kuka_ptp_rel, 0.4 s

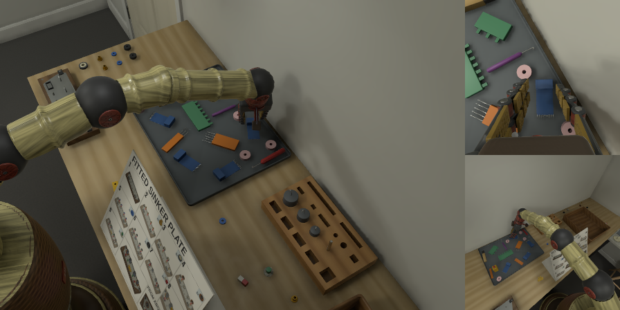R joints -16 58 13 44 26 56 -78, 830 337 66, 7 40 -92, 99 -16 0, 49. Torso joints 185. Base. Camera 566 -592 1196, 12 57 -81, 98 -22 -1

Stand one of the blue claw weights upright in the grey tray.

PTP_REL {A1 0.13, A2 0.45, A3 0.04, A4 -0.24, A5 0.10, A6 -0.17, A7 -0.26}
